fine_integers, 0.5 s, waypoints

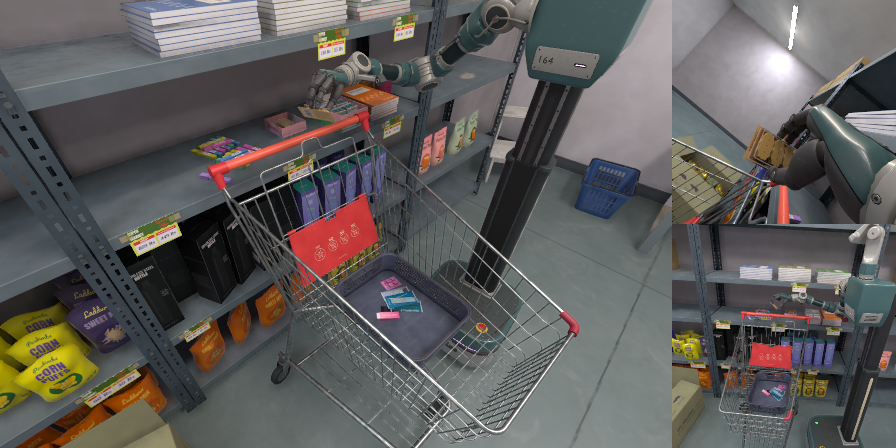R 500 -432 1153, 76 10 -65, 63 16 76, 42, tips 16 16 125, 24 72 125, 5 73 125, -10 43 56, -22 41 51. Camera 1111 200 1495, -55 -52 -65, -68 73 -1
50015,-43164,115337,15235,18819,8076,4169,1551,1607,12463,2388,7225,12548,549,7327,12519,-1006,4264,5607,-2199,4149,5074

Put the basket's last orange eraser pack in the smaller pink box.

48181,-54074,113666,17698,13392,3747,2753,1618,3143,12253,2353,6545,12475,610,6629,12313,-1052,4212,5665,-2168,4149,5065
